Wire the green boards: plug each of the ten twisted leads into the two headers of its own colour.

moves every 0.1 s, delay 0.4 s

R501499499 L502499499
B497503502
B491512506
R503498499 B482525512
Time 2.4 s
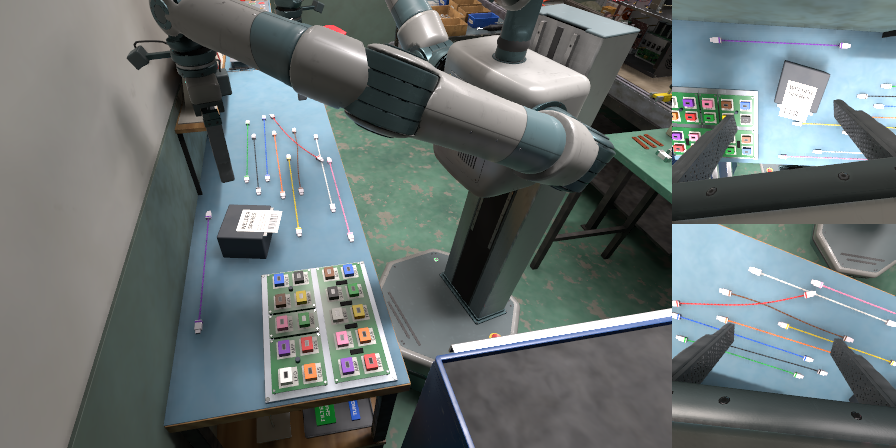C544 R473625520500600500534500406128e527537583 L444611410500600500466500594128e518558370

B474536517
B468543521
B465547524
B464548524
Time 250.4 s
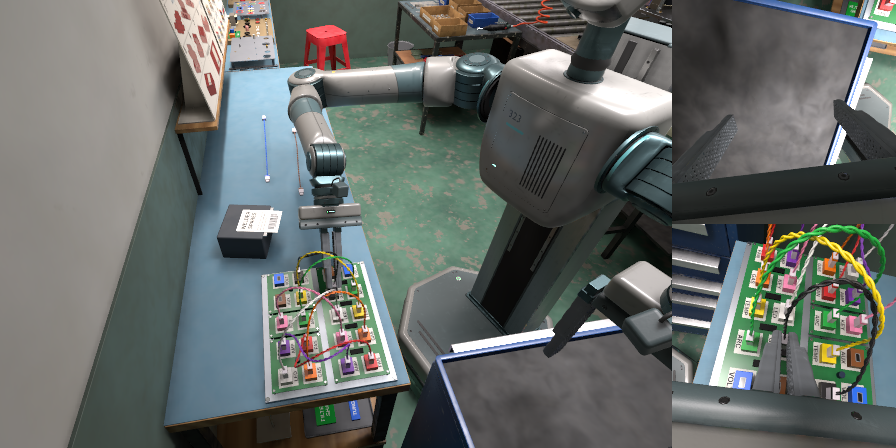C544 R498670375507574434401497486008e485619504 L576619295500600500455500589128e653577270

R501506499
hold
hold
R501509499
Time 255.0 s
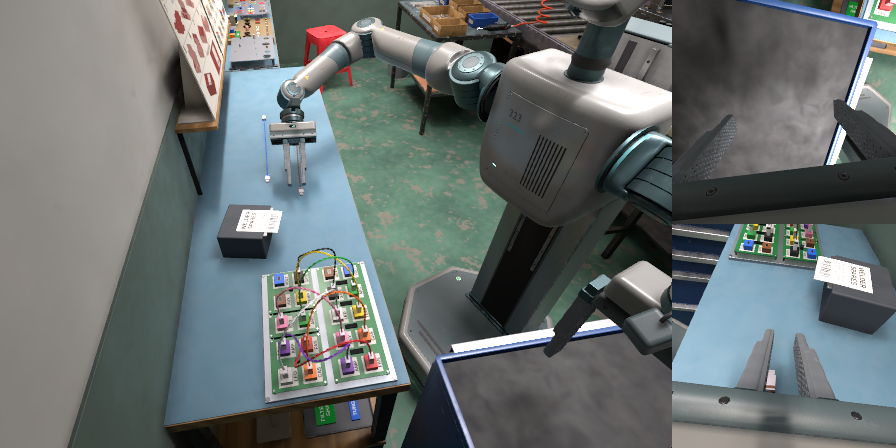C544 R474667465506558419400500492027e534606573 L576619295500600500455500589128e653577270

Re497502499
hold
hold
hold
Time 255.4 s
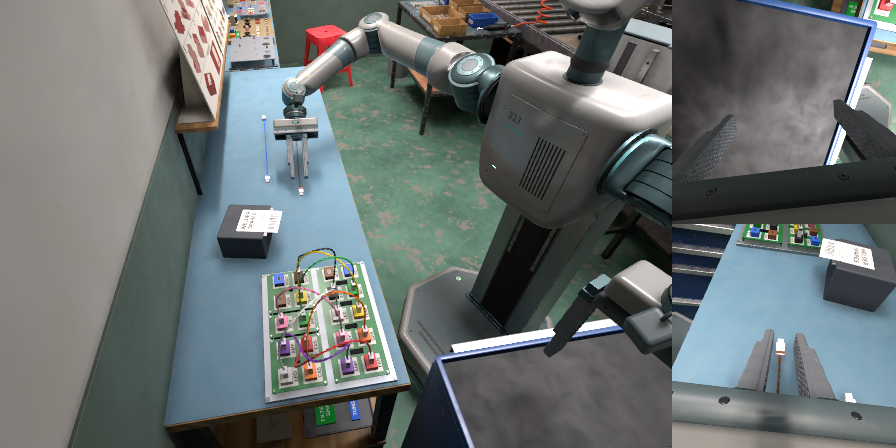C544 R475671472506557418400500492027e537605574 L576619295500600500455500589128e653577270

hold
hold
hold
R502499499
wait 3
R501504498500499500500
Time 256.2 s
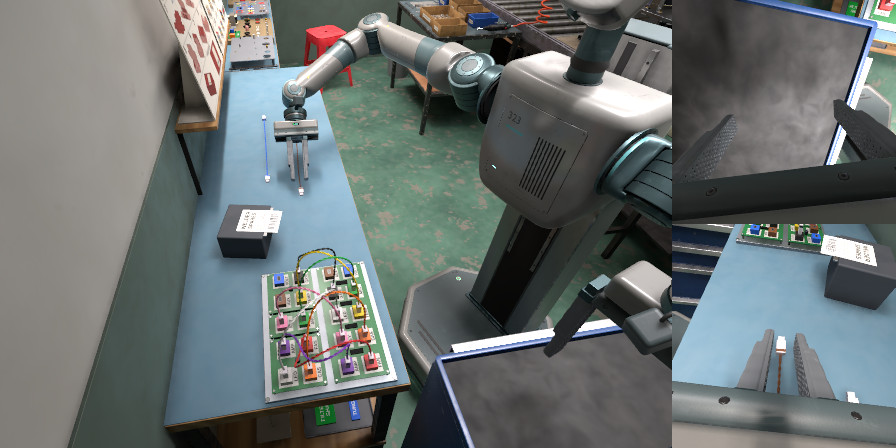C544 R475672472506557418400500492027e537605574 L576619295500600500455500589128e653577270

R501509495500497500500
R502515493500496500500
R502518493500496500500
R502516495
R501510497
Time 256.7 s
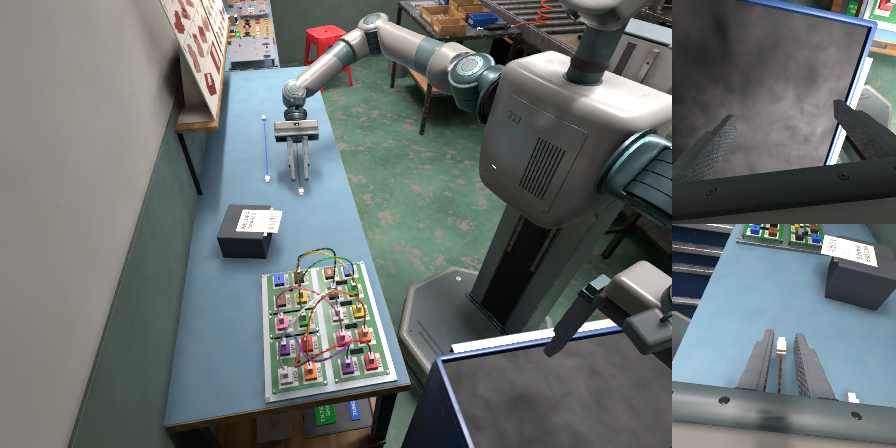C544 R475673472507557418400500492027e536606574 L576619295500600500455500589128e653577270

R501504498
hold
R501500500
hold
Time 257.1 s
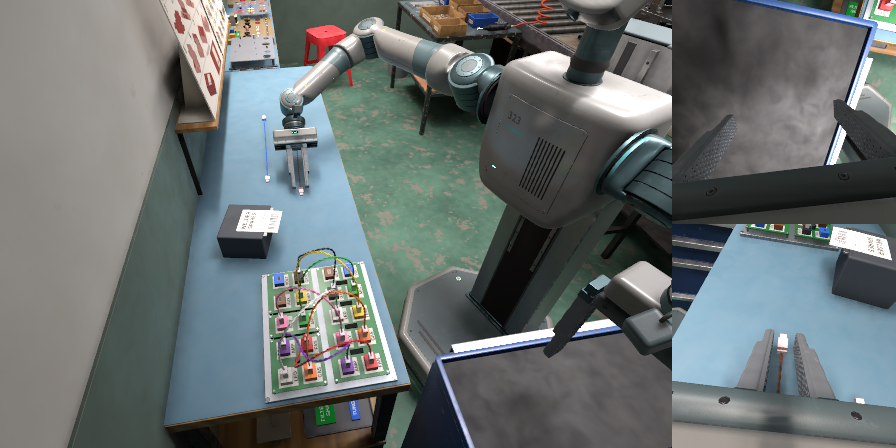C544 R476678469510557418401500488027e532609572 L576619295500600500455500589128e653577270

R501499500501500500473
R501499500
hold
hold
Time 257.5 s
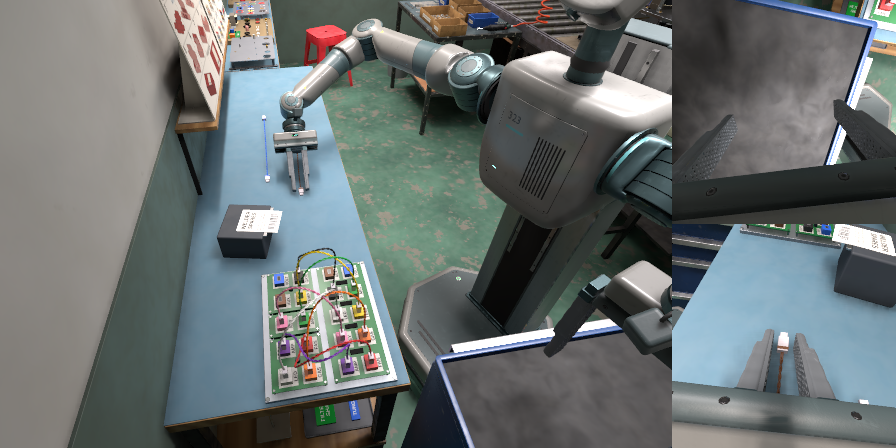C544 R476679469510557418401500488027e532609572 L576619295500600500455500589128e653577270

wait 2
R501494500
R501487499
R500475497500499501500
R500463493501498503500
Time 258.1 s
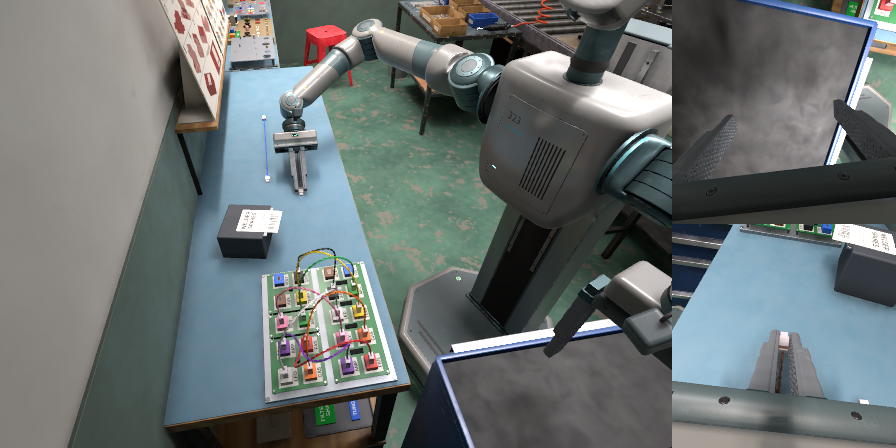C544 R476679469510558419401500488013e532609572 L576619295500600500455500589128e653577270

R499451487503496505500
R498444482504495507500
R498439479505494509500
R497438478505494510500
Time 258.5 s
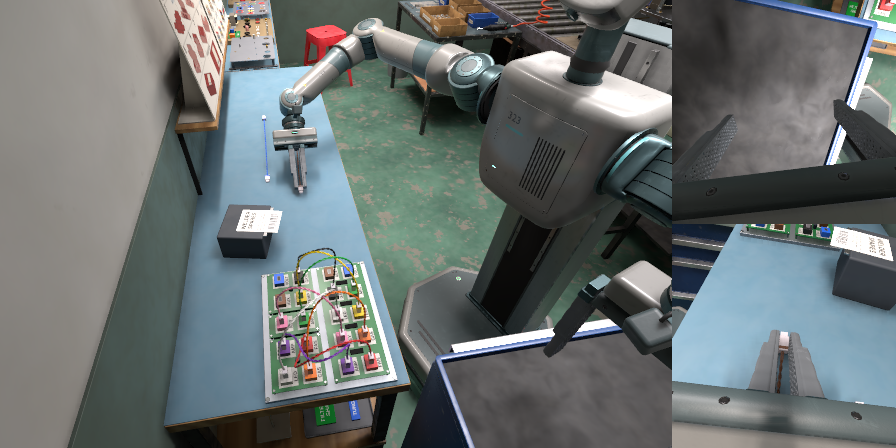C544 R475675469510558419401500487013e533608572 L576619295500600500455500589128e653577270

R498439477505494510500e481497487
R499443475505493511500e477496483 Le500497500
R502453472506492512500
R504464469508491514500
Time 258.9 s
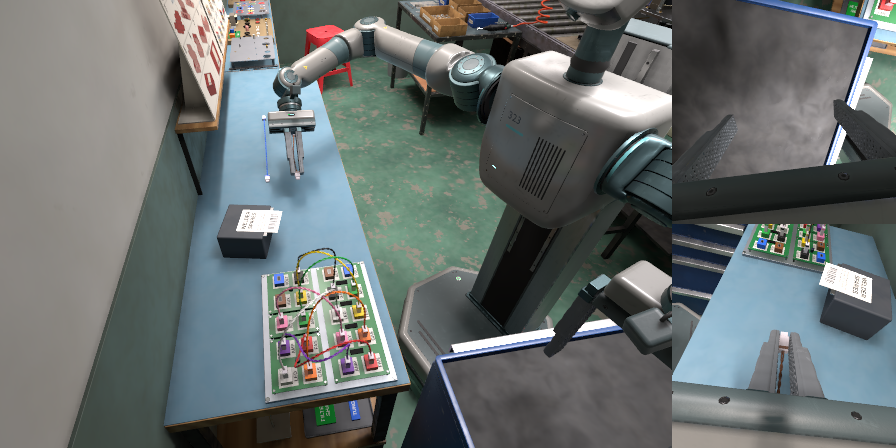C544 R474656463510563423402492481013e531607571 L576619295500600500455500589128e653577270

R506474467509491516500
R507481465509490518500
R508485464509489518500e467494468 Le499501500
R509486463510489518500
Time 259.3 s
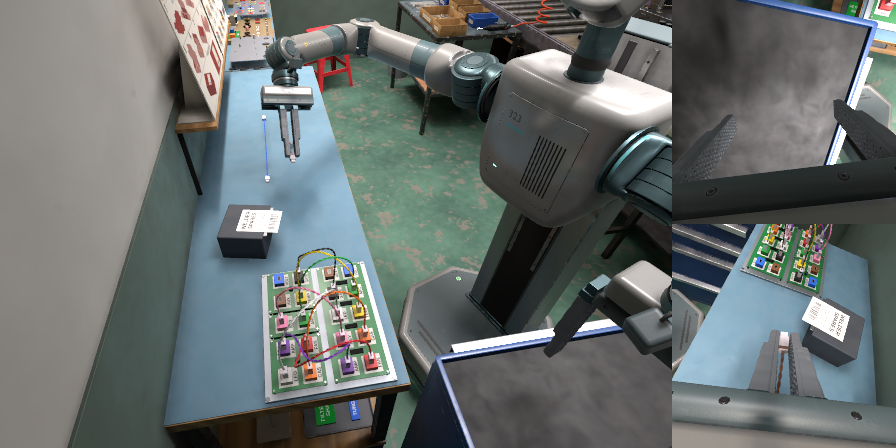C544 R474638454507569428406481472013e522606565 L576619295500600500455500589128e653576270

R509487463510489518500
R509487463510489519500
R509487464510488519500
R509486464510489519500
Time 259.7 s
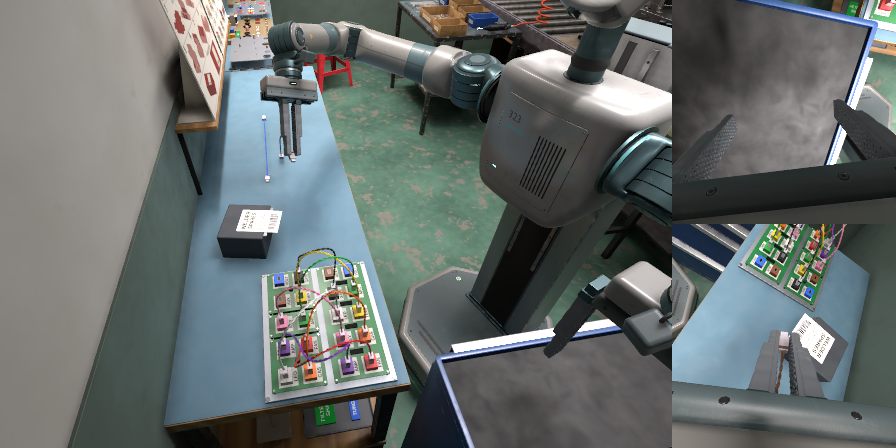C544 R476632442501578437415467458013e511604555 L576619295500600500455500589128e653577270

R509486464510489518500
R509487464510489518500e474479449
R509487464510489518500
R510487464510489519500
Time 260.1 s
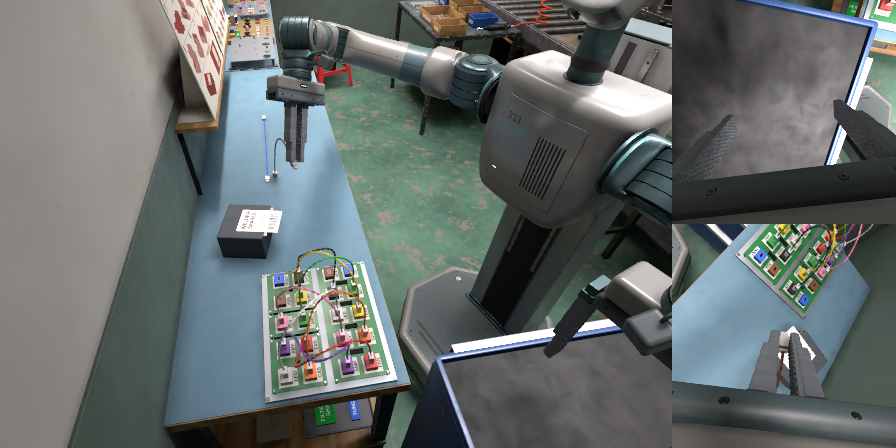C544 R478627429491584447430457443013e500600541 L576619295500600500455500589128e653577270

R510486464510489519500
R510488465510488519500
R511493467510488518500
R513501470510489518500
